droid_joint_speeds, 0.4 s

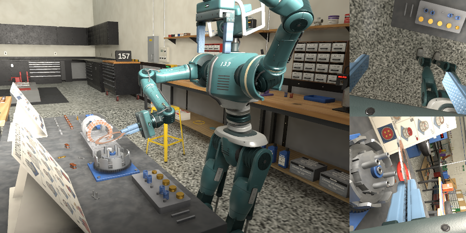R joints 84 13 -117 102 2 -86 32, 563 -14 1025, 97 1 -25, 25 -10 96, 2. L joints -22 137 35 67 130 -108 8, 435 408 1361, 0 0 -100, 0 -100 0, 110. Torso joints 476. Base. Camera 878 1043 1355, -45 -86 -23, -89 46 1

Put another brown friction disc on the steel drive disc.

[-0.05, -0.17, -0.09, -0.17, -0.05, -0.03, -0.09, 1.00, 0.00, 0.00, 0.00, -0.01, 0.00, 0.00, 0.00, 0.00, -0.001, 0.000, 0.000, 0.000]
